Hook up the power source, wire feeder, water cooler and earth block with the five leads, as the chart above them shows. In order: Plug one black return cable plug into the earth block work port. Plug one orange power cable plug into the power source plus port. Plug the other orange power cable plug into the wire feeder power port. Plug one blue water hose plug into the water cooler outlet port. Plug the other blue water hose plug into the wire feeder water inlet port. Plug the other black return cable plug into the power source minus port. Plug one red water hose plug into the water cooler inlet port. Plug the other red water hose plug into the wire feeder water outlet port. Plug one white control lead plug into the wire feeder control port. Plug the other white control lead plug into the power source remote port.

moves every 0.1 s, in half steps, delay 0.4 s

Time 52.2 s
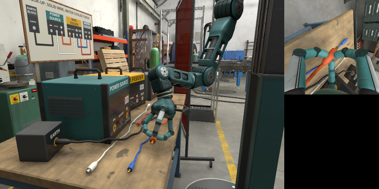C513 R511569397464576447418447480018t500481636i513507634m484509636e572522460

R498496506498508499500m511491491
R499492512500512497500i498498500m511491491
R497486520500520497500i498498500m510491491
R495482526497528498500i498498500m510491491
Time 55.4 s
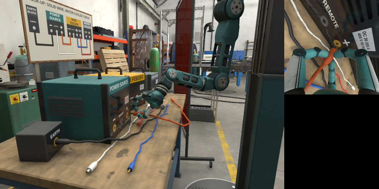C513 R494567460428567520490463592018t500481636i513507635m484509636e598531480

Rt500507495i501500501m508491492
Ri501499500m508491492
Ri500499500m508491492
Ri500499500m508491492
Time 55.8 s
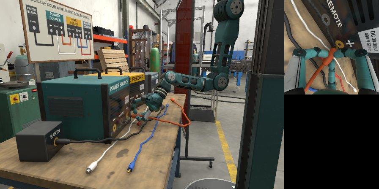C513 R493570461428567519490463592018t500481636i513507635m484509636e597531480

R497498500i500499500m508492492
R493498502500502500500i500499501m508492493
R490498503i500499500m508492493
R490498503500502503500i500499500m508492493
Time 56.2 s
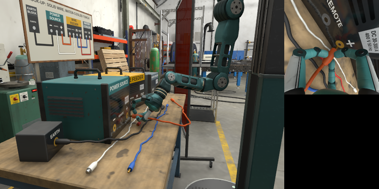C513 R493570461428567519490463592019t500481636i514508636m484509636e597531480

R490498503i500499500m508492493
R493500502500502500500i500499500m508492493
R490500503i500499500m507492493
R490500503i500499500m507492493
